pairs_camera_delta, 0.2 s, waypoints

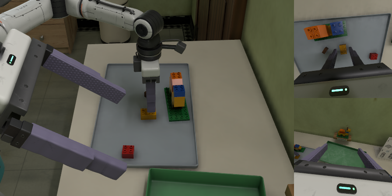R -43 38 479, 80 43 41, 6 64 -77, 128. L 11 11 1096, 3 77 64, 4 64 -77, 50. Base. Camera 774, -3 -77 -64

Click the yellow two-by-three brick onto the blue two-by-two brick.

R: position x=+0 y=+0 z=+0 | L: position x=+0 y=+8 z=+7 rotation rx=-0.1 ry=+0.3 rz=+0.1 | base forward=+0 left=+0 turn_left=+0.0
